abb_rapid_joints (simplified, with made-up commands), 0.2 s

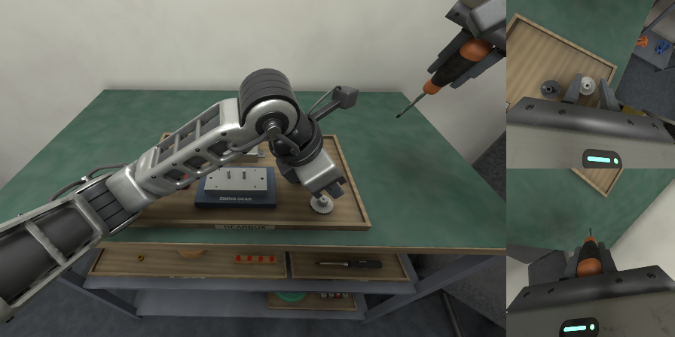R joints 119 61 -92 112 -93 90 -86, 472 -275 239, 49 -6 -87, 62 73 30, 29. L joints 55 7 -57 111 -126 89 10, 374 -118 81, 17 -57 -80, -96 -29 0, 32. Torso joints 362. Base. Head 3 46. Camera 120 4 376, 69 4 -72, 6 -100 0
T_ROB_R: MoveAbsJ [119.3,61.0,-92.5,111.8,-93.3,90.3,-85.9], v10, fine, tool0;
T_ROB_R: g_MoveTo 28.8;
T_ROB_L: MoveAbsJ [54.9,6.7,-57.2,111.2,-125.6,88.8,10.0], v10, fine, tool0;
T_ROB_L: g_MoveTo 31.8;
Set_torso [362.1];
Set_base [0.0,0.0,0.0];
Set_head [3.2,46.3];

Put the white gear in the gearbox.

T_ROB_R: g_MoveTo 18.8;
T_ROB_L: MoveAbsJ [53.3,7.5,-58.3,111.1,-126.9,87.0,9.2], v80, fine, tool0;
